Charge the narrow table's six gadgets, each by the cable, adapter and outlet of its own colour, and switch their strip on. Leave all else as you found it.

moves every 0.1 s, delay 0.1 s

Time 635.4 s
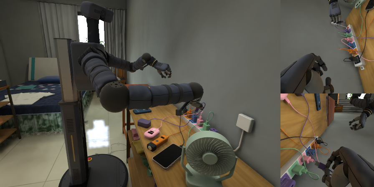C516 R580565421575560528469495595000t518537606i520552607m506544569r490541561l479540556e481533355 L554542509558579520443522579010t517470606i517435608m506456574r490460566l479461560e485533588

R521513491502504493500 L523510461498499496500
R522513490502504493500e505511507 L525510458498498495500e521510463
R520513491501504492500 L525510458497498494500e519509461
R519512492501504492500 L525509458497498494500
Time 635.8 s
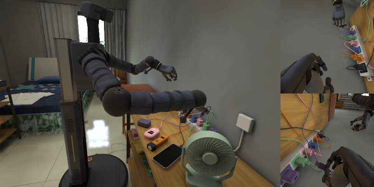C516 R587569418581552526473495596000t518537606i520552607m506544569r490541561l479540556e483537357 L563545494561577519443527577010t517470606i517435608m506456574r490460566l479461560e492537576

R519512493501503493500 L525510458497498494500
R520512493501503494500 L525510458497499494500
R519511496501502496500 L524512460498499495500
R516509499 L523513464498499495500
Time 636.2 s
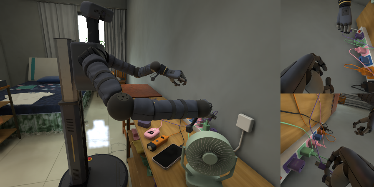C516 R597575414588542522477496597000t518537606i520552607m506544569r490541561l479540556e487545364 L575550474567572517443536574010t517470606i517435608m506456574r490460566l479461560e499542554

R515506501 L521513468498499495500
R513507502 L520515471498499495500e503503468
R509509502 L519516473498499496500e505495473
R505510501500501500500 L518516476498499497500e506488476
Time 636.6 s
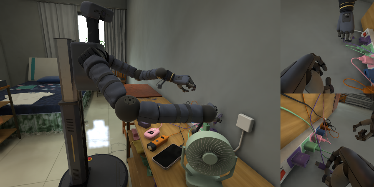C516 R603578415588542522477496597000t518537606i520552607m506544569r490541561l479540556e491547368 L583555462571568517444540572010t517470606i517435608m506456574r490460566l479461560e500543543

R502506500 L517516478498499497500e506486476
L516515479498499497500e505487473
L516515480499499497500e500493472
L514513482499500497500
